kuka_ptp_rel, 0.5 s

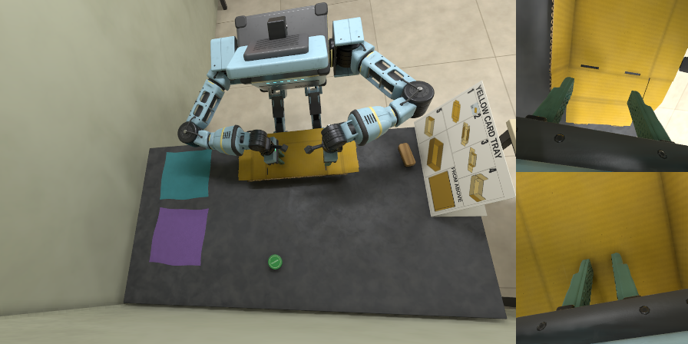R joints 104 36 -82 121 -101 76 -6, 412 -52 817, 0 33 -94, 100 0 0, 26. L joints 127 41 -88 111 -75 90 -19, 447 149 916, -13 -10 -99, -99 0 13, 70. Torso joints 343. Base. Camera 944 117 2036, -35 -21 -91, -3 98 -21

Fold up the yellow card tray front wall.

R: PTP_REL {A1 -0.06, A2 0.02, A3 -0.03, A4 -0.04, A5 -0.02, A6 -0.05, A7 -0.06}
R: GRIP(24.1)
L: PTP_REL {A1 -1.37, A2 6.57, A3 2.38, A4 10.79, A5 -5.92, A6 -3.41, A7 4.36}
